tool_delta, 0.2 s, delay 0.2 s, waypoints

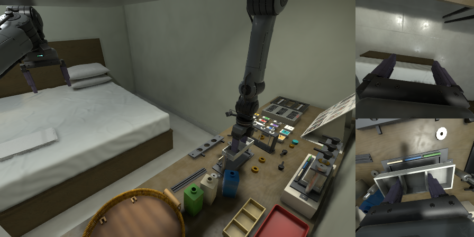R 280 517 619, 0 100 -1, 75 1 66, 62. L -462 206 594, 0 100 0, -77 0 -64, 94. Base. Camera 1423, -1 51 86, 100 1 0

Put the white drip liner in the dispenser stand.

R501502558500500501490 L500500500 B500500500
